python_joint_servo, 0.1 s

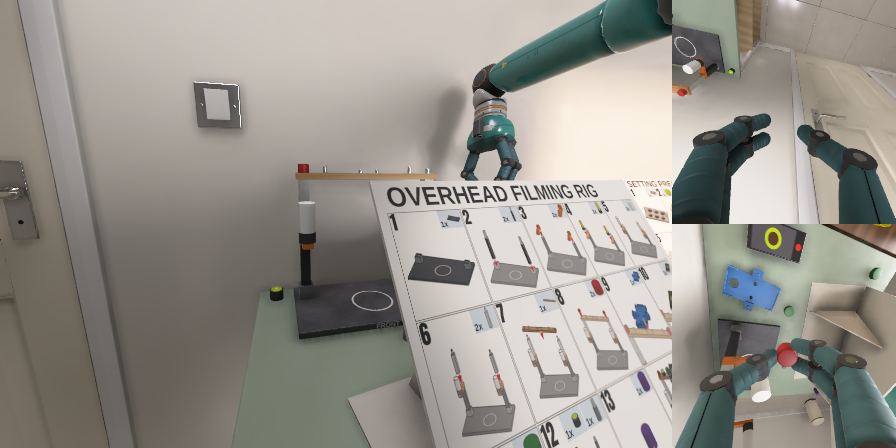R joints 73 112 -70 62 -56 102 -10, 303 -651 247, -12 28 -95, -94 29 20, 12, tips 0 -14 144, 12 15 146, -12 15 146. L joints 149 -11 96 48 103 109 64, 576 -2 532, 38 -18 -91, 42 91 0, 28, tips 0 23 145, 12 -22 147, -12 -22 147. Torso joints 450. Base. Head -46 11. Camera 170 -67 268, 69 -70 -18, -72 -70 0
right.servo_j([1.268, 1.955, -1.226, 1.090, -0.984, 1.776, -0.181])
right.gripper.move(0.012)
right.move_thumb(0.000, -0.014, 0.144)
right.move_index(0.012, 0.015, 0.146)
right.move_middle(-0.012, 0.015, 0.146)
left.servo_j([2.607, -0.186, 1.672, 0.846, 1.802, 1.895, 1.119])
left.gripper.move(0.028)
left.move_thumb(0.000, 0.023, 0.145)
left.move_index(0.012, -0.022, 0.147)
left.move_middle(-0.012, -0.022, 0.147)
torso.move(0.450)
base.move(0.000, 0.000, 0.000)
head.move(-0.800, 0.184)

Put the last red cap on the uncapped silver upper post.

right.servo_j([1.354, 1.941, -1.102, 1.119, -1.057, 1.798, -0.063])
right.gripper.move(0.000)
right.move_thumb(0.000, -0.002, 0.139)
right.move_index(0.012, 0.005, 0.142)
right.move_middle(-0.012, 0.005, 0.142)
head.move(-0.798, 0.185)
